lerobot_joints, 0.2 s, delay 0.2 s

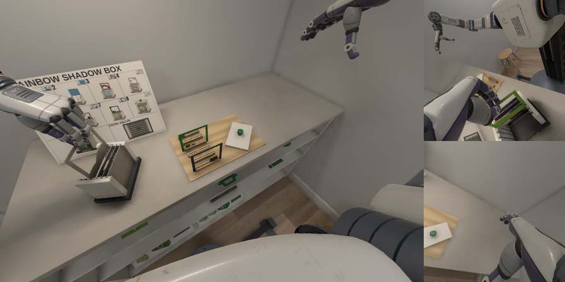R joints 126 75 -82 96 90 -97 21, 480 -440 346, 0 0 -100, 100 0 0, 96, tips 15 -37 106, 21 130 107, 4 130 108, -12 131 104, -31 125 84. L joints 83 61 -58 100 132 -96 -56, 433 237 213, -5 -10 -99, 28 95 -11, 0, tips 16 -42 122, 21 -55 124, 4 -53 122, -10 -40 65, -21 -39 59. Torso joints 583. Base. Camera 126 -21 472, 64 -18 -75, -26 -96 0
{"right_j1.pos": 126.1, "right_j2.pos": 75.2, "right_j3.pos": -82.5, "right_j4.pos": 96.0, "right_j5.pos": 90.3, "right_j6.pos": -96.6, "right_j7.pos": 20.9, "right_grip.pos": 100, "right_thumb_x.pos": 15.3, "right_thumb_y.pos": -36.6, "right_thumb_z.pos": 106.3, "right_index_x.pos": 21.2, "right_index_y.pos": 129.8, "right_index_z.pos": 107.1, "right_middle_x.pos": 3.9, "right_middle_y.pos": 130.4, "right_middle_z.pos": 107.7, "right_ring_x.pos": -12.4, "right_ring_y.pos": 130.6, "right_ring_z.pos": 104.3, "right_little_x.pos": -30.6, "right_little_y.pos": 124.7, "right_little_z.pos": 83.8, "left_j1.pos": 83.5, "left_j2.pos": 61.0, "left_j3.pos": -58.1, "left_j4.pos": 100.0, "left_j5.pos": 131.7, "left_j6.pos": -96.1, "left_j7.pos": -55.6, "left_grip.pos": 0, "left_thumb_x.pos": 16.0, "left_thumb_y.pos": -41.6, "left_thumb_z.pos": 121.9, "left_index_x.pos": 21.1, "left_index_y.pos": -54.7, "left_index_z.pos": 124.3, "left_middle_x.pos": 4.0, "left_middle_y.pos": -53.1, "left_middle_z.pos": 122.1, "left_ring_x.pos": -10.1, "left_ring_y.pos": -40.0, "left_ring_z.pos": 64.9, "left_little_x.pos": -21.4, "left_little_y.pos": -39.3, "left_little_z.pos": 58.8, "t1.pos": 582.8, "forward.pos": 0.0, "left.pos": 0.0, "turn_left.pos": 0.0}

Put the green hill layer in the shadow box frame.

{"right_j1.pos": 126.1, "right_j2.pos": 75.2, "right_j3.pos": -82.5, "right_j4.pos": 95.9, "right_j5.pos": 90.3, "right_j6.pos": -96.5, "right_j7.pos": 20.8, "right_grip.pos": 100, "right_thumb_x.pos": 15.4, "right_thumb_y.pos": -36.7, "right_thumb_z.pos": 106.5, "right_index_x.pos": 21.1, "right_index_y.pos": 129.3, "right_index_z.pos": 106.7, "right_middle_x.pos": 4.1, "right_middle_y.pos": 130.9, "right_middle_z.pos": 107.5, "right_ring_x.pos": -12.7, "right_ring_y.pos": 130.9, "right_ring_z.pos": 104.4, "right_little_x.pos": -30.2, "right_little_y.pos": 124.5, "right_little_z.pos": 84.0, "left_j1.pos": 82.5, "left_j2.pos": 60.1, "left_j3.pos": -58.9, "left_j4.pos": 98.6, "left_j5.pos": 131.5, "left_j6.pos": -96.6, "left_j7.pos": -55.8, "left_grip.pos": 0, "left_thumb_x.pos": 17.7, "left_thumb_y.pos": -51.5, "left_thumb_z.pos": 117.9, "left_index_x.pos": 20.8, "left_index_y.pos": -49.4, "left_index_z.pos": 122.4, "left_middle_x.pos": 4.4, "left_middle_y.pos": -49.4, "left_middle_z.pos": 120.2, "left_ring_x.pos": -10.2, "left_ring_y.pos": -40.1, "left_ring_z.pos": 65.5, "left_little_x.pos": -21.0, "left_little_y.pos": -39.3, "left_little_z.pos": 58.8, "t1.pos": 582.8, "forward.pos": 0.0, "left.pos": -0.2, "turn_left.pos": 0.0}
